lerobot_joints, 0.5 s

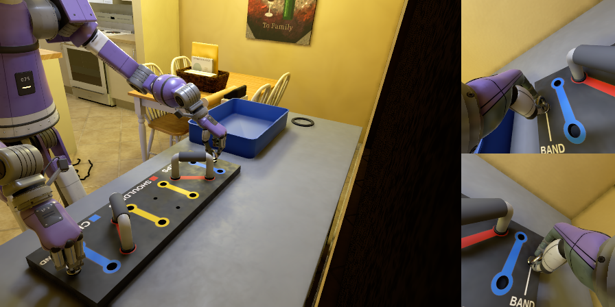R joints 41 29 -22 83 19 -66 26, 565 -269 59, 0 0 -100, 99 -14 0, 6, tips 11 31 125, 16 61 125, 6 44 74, -10 40 66. L joints 43 37 -30 84 22 -65 37, 558 298 60, 0 1 -100, -97 -23 0, 0, tips 20 -37 123, 16 -58 125, 6 -44 68, -10 -41 60. Torso joints 512. Base. Camera 1025 -504 545, -40 79 -46, 88 47 6
{"right_j1.pos": 40.7, "right_j2.pos": 28.7, "right_j3.pos": -22.2, "right_j4.pos": 83.3, "right_j5.pos": 19.4, "right_j6.pos": -65.6, "right_j7.pos": 26.3, "right_grip.pos": 6, "right_thumb_x.pos": 11.1, "right_thumb_y.pos": 31.2, "right_thumb_z.pos": 124.8, "right_index_x.pos": 16.1, "right_index_y.pos": 60.6, "right_index_z.pos": 125.3, "right_middle_x.pos": 6.5, "right_middle_y.pos": 44.0, "right_middle_z.pos": 74.4, "right_ring_x.pos": -10.0, "right_ring_y.pos": 40.3, "right_ring_z.pos": 66.5, "left_j1.pos": 42.8, "left_j2.pos": 36.6, "left_j3.pos": -30.3, "left_j4.pos": 84.2, "left_j5.pos": 22.2, "left_j6.pos": -64.5, "left_j7.pos": 37.2, "left_grip.pos": 0, "left_thumb_x.pos": 19.5, "left_thumb_y.pos": -37.1, "left_thumb_z.pos": 123.3, "left_index_x.pos": 15.9, "left_index_y.pos": -57.7, "left_index_z.pos": 125.0, "left_middle_x.pos": 6.1, "left_middle_y.pos": -44.1, "left_middle_z.pos": 68.1, "left_ring_x.pos": -9.9, "left_ring_y.pos": -41.4, "left_ring_z.pos": 60.4, "t1.pos": 512.4, "forward.pos": 0.0, "left.pos": 0.0, "turn_left.pos": 0.0}

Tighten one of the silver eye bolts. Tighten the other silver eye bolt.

{"right_j1.pos": 41.5, "right_j2.pos": 21.3, "right_j3.pos": -20.6, "right_j4.pos": 82.3, "right_j5.pos": 1.5, "right_j6.pos": -76.5, "right_j7.pos": 47.1, "right_grip.pos": 3, "right_thumb_x.pos": 19.5, "right_thumb_y.pos": 34.2, "right_thumb_z.pos": 123.9, "right_index_x.pos": 15.1, "right_index_y.pos": 61.6, "right_index_z.pos": 125.3, "right_middle_x.pos": 6.5, "right_middle_y.pos": 44.0, "right_middle_z.pos": 74.3, "right_ring_x.pos": -10.0, "right_ring_y.pos": 40.4, "right_ring_z.pos": 66.5, "left_j1.pos": 45.5, "left_j2.pos": 41.8, "left_j3.pos": -33.4, "left_j4.pos": 79.3, "left_j5.pos": 45.3, "left_j6.pos": -53.8, "left_j7.pos": 7.0, "left_grip.pos": 1, "left_thumb_x.pos": 15.5, "left_thumb_y.pos": -35.1, "left_thumb_z.pos": 124.3, "left_index_x.pos": 15.9, "left_index_y.pos": -58.7, "left_index_z.pos": 125.0, "left_middle_x.pos": 6.1, "left_middle_y.pos": -43.1, "left_middle_z.pos": 71.5, "left_ring_x.pos": -9.9, "left_ring_y.pos": -41.0, "left_ring_z.pos": 63.6, "t1.pos": 512.3, "forward.pos": 0.1, "left.pos": 0.0, "turn_left.pos": 0.0}
